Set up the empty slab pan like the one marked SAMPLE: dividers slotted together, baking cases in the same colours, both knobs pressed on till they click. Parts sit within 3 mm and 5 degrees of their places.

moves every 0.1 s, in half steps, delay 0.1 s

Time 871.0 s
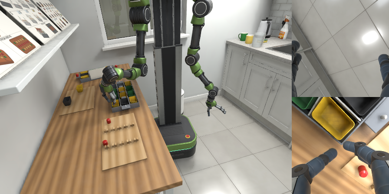C533 R425650478500600508586504449021t500486645i512513647m488537647e477622538 L642751546544586475425550542126t500575645i512426647m488426647e587624577

hold
hold
hold
hold
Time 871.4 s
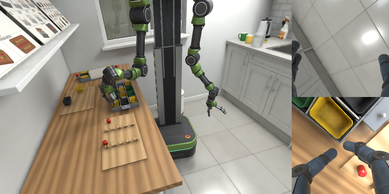C533 R425650477500600508586504449021t500486645i512513647m488537647e477622537 L642752546544587476425550543126t500575645i512426647m488426647e587624577

hold
hold
R484498508
R460496519
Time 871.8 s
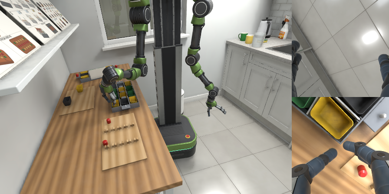C533 R425650477500600508586504449021t500486645i512513647m488537647e477622538 L642752546544587476425550543126t500575645i512426647m488426647e587624577

R426494535498500500500
R394494548
R368492559496500501500
R352492565
